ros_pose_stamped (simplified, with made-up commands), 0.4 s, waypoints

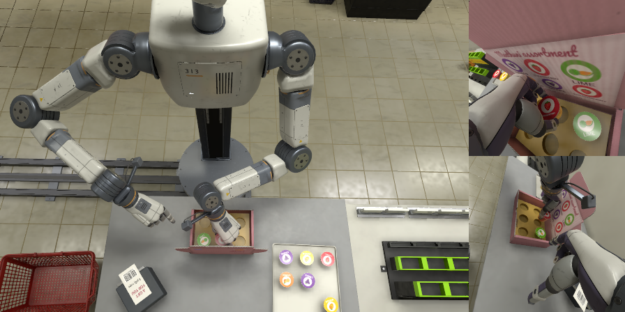R 410 -192 963, 0 0 -100, 50 87 0, 72, tips 15 -12 123, 15 106 124, 6 44 75, -10 40 66, -21 39 60. L 492 22 883, 8 -9 -99, -73 -68 0, 24, tips 15 -19 124, 15 -72 125, 6 -45 62, -10 -42 56, -22 -42 51. Base. Camera 635 17 1987, -38 5 -92, 4 100 4
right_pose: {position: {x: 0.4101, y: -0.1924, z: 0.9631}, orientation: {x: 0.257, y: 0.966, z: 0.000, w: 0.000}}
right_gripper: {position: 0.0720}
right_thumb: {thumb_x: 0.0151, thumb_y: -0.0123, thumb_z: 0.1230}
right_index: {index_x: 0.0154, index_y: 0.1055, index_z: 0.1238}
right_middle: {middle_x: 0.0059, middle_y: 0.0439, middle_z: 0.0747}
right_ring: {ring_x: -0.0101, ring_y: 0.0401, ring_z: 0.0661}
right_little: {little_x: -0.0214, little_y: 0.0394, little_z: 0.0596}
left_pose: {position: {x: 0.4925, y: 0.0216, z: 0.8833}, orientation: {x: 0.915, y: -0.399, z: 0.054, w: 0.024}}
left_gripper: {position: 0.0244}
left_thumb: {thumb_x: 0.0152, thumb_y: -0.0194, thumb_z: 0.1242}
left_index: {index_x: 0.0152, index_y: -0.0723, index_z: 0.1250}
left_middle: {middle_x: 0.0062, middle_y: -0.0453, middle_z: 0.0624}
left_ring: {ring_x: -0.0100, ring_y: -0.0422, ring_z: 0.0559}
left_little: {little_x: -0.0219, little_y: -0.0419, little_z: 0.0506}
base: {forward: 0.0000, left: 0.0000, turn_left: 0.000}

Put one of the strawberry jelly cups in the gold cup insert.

right_pose: {position: {x: 0.4098, y: -0.1932, z: 0.9632}, orientation: {x: 0.262, y: 0.965, z: -0.001, w: 0.000}}
right_gripper: {position: 0.0715}
right_thumb: {thumb_x: 0.0149, thumb_y: -0.0120, thumb_z: 0.1231}
right_index: {index_x: 0.0157, index_y: 0.1056, index_z: 0.1242}
right_middle: {middle_x: 0.0058, middle_y: 0.0430, middle_z: 0.0752}
right_ring: {ring_x: -0.0102, ring_y: 0.0391, ring_z: 0.0667}
right_little: {little_x: -0.0211, little_y: 0.0395, little_z: 0.0597}
left_pose: {position: {x: 0.4914, y: 0.0216, z: 0.8653}, orientation: {x: 0.916, y: -0.397, z: 0.051, w: 0.022}}
left_gripper: {position: 0.0088}
left_thumb: {thumb_x: 0.0152, thumb_y: -0.0302, thumb_z: 0.1221}
left_index: {index_x: 0.0166, index_y: -0.0623, index_z: 0.1231}
left_middle: {middle_x: 0.0062, middle_y: -0.0440, middle_z: 0.0632}
left_ring: {ring_x: -0.0101, ring_y: -0.0424, ring_z: 0.0558}
left_little: {little_x: -0.0214, little_y: -0.0415, little_z: 0.0510}
base: {forward: 0.0000, left: -0.0001, turn_left: 0.000}
